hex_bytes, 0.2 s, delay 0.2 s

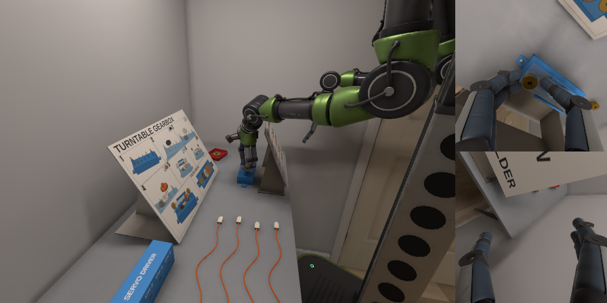R 311 271 920, -63 71 31, -63 -71 32, 126, tips 0 -75 146, 12 74 147, -12 74 147. L 74 361 721, 0 100 0, -33 0 94, 29, tips 0 23 145, 12 -23 147, -12 -22 146. Base. Camera 443, 0 39 92, 100 -1 0

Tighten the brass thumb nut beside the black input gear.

800800800800800800000800800800800800800800800800800800800800800800D928007E6800800827800800821800800800800
